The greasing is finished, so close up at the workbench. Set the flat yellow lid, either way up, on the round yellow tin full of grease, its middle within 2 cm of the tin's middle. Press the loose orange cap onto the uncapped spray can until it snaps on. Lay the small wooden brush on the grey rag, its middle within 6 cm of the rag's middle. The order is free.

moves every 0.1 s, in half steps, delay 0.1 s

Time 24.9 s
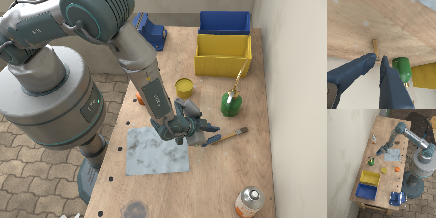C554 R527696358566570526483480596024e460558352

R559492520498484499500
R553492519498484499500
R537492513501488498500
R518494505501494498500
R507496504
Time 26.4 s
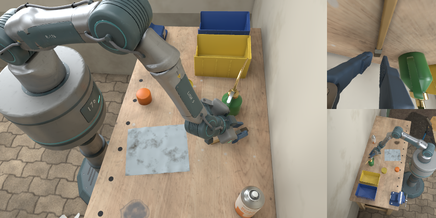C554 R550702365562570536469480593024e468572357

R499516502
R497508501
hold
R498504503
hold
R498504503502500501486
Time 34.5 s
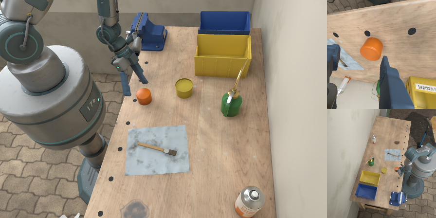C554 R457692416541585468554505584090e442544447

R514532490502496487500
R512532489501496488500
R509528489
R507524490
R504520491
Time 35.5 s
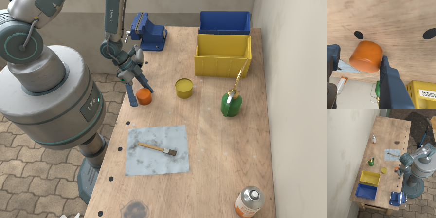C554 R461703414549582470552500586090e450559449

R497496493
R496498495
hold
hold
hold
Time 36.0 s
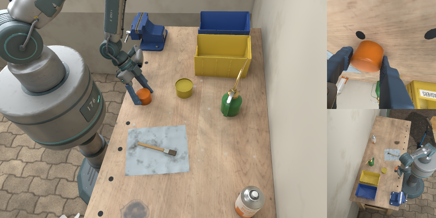C554 R461702413549582470552501586068e451559449

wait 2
R501480496
R504462491503502499500
R518452466506508502500
R537450441509516504500
R554452420514520504500
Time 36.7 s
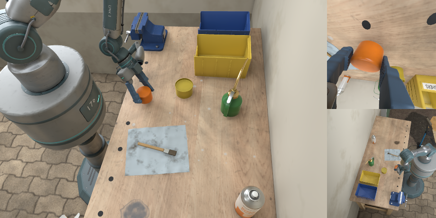C554 R464695409547583470555499583068e451551442

R560454415516520501500
R560456415516518498500
R560456415512516496500
R560454415511512495500
R562454414509508494500
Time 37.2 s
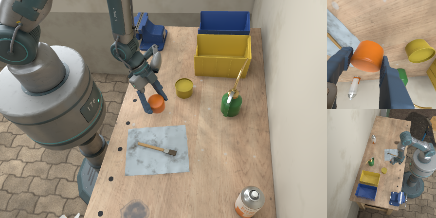C554 R481683385542587475569487572068e452531400

R562454414509506494500
R562456414507504493500
R561456416503500492500
R561454416500498493500
R561454416499496494500
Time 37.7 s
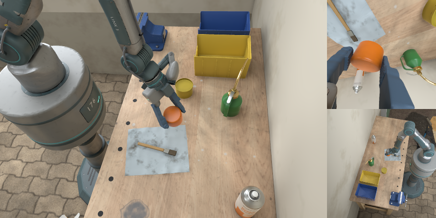C554 R498672362547586480569479569068e444524380

R561456413497494493500
R562460414493492496500
R562464414492490497500
R564468413490488501500
R563470410487486501500
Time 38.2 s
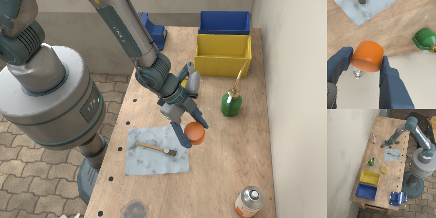C554 R514663341550584480563480575068e440523370

R563474410486488503500
R563480410486490500500
R565486411486490500500
R563492410486490503500
R560500415486490503500
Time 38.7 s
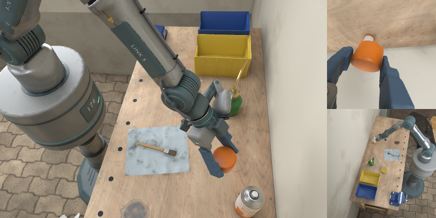C554 R532659317550583476555491583068e443530360

R552504422487490501500
R539504442490492501500
R525500463494494501500
R510498485
R502498497
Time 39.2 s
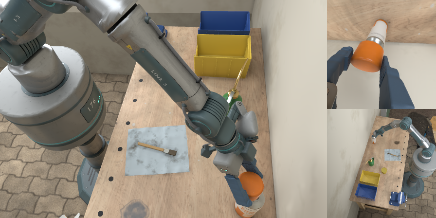C554 R543660300550582473549500587068e449540352

R499498502498500499500
hold
hold
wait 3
R497496505
hold
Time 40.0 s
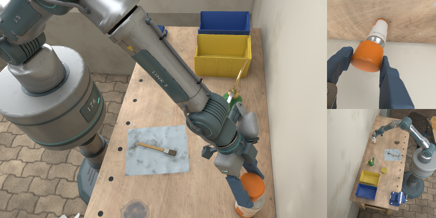C554 R543660300550582472549500587068e449541352

R497496505
hold
hold
R509506497
R517518492
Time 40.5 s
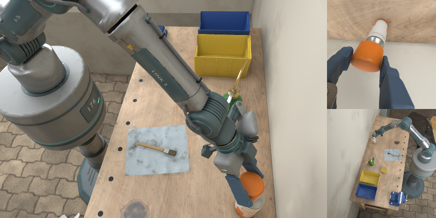C554 R543660301550582472548500587068e449541352

R518532491
R514536493
R507528497
R500518500
R496514502
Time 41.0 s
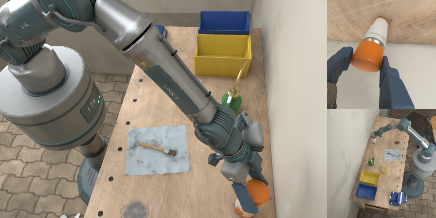C554 R547669298550582472548500587068e454549350

R496516502
R499516502
R498518503
R497526505
R495532504
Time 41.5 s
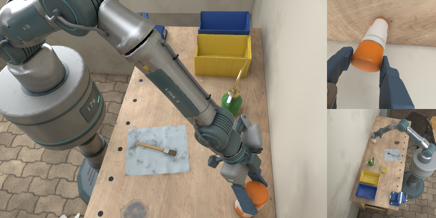C554 R548671298551581471548501588068e455551349

R495532504
hold
hold
R495516504
R493502503
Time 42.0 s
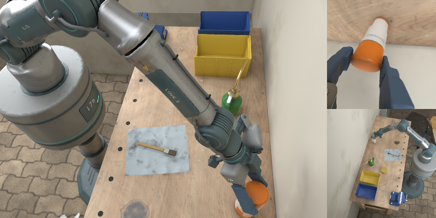C554 R548671298551581472548500588068e455552349

R493496503502500501500
R493492503
R493490503
hold
hold
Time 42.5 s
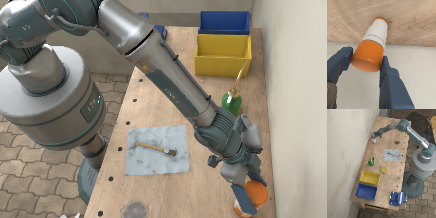C554 R547671299550582472548500587068e455550349

hold
R499500502
R497504501
R497502501
R497502501
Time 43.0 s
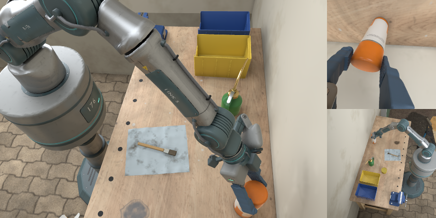C554 R547671299550582472548500588068e455551349

hold
hold
R499498502
hold
hold
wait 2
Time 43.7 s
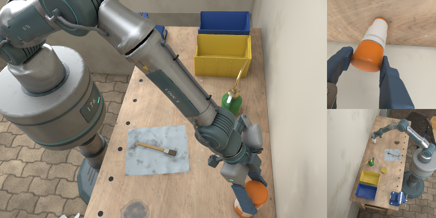C554 R547671299550582472548500588068e455551349

R499496502
hold
hold
R496496502500500500522
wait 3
R499496502
hold
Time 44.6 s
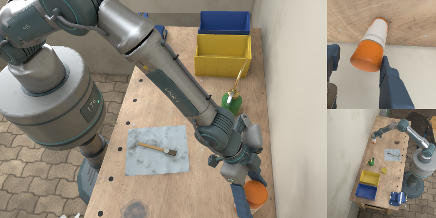C554 R547671299550582472548500587090e455551349

hold
hold
R493490507498500499500
R489480512498500496500
R483472515496500495500
R476470518499500494500
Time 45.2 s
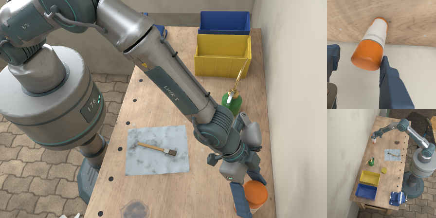C554 R546669300552581472548500588090e453547351

R473468518499500494500
R467466521496500495500
R453462526493500493500
R439460534492500490500
R428462539493500488500
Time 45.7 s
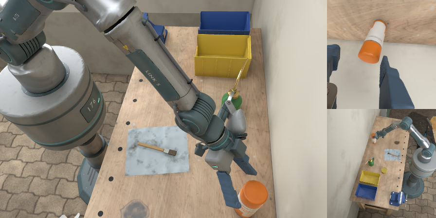C554 R537660305556576469548500588090e446535355

R436470534495500489500
R452478525496500492500
R473488515498500496500
hold
hold
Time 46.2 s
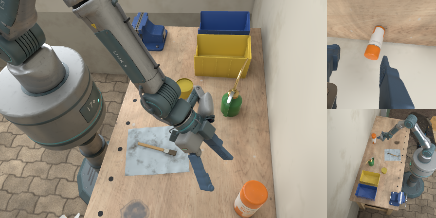C554 R524654312562571466548500588090e440527358

hold
hold
hold
hold
hold
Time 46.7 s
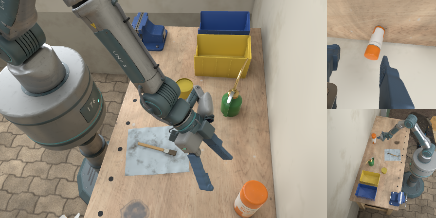C554 R525654312562571466548500588090e440527358

hold
hold
hold
hold
hold
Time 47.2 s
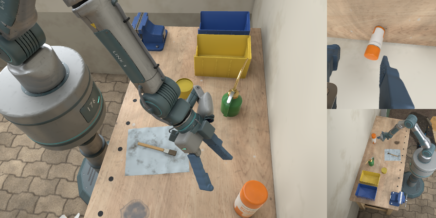C554 R525655312562571466548500588090e440527358

done
